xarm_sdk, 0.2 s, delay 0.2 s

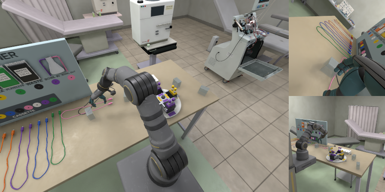R 521 167 100, -1 0 -100, 10 99 0, 48, tips 13 9 104, 17 70 106, 3 70 105. Base. Camera 9 122 672, 58 -30 -76, -46 -89 0
arm.set_servo_cartesian([520.6, 167.3, 99.8, 179.8, -0.3, 174.0])
arm.set_gripper_position(510)
arm.move_thumb(12.9, 8.8, 104.2)
arm.move_index(17.4, 69.5, 105.5)
arm.move_middle(3.5, 70.0, 105.4)
base.move(0.0, 0.0, 0.0)

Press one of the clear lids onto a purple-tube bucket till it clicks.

arm.set_servo_cartesian([528.4, 247.8, 90.4, 179.9, 0.2, 184.2])
arm.set_gripper_position(513)
arm.move_thumb(13.0, 8.9, 104.6)
arm.move_index(17.4, 69.6, 105.5)
arm.move_middle(3.4, 69.6, 105.3)
base.move(0.0, 0.2, 0.0)
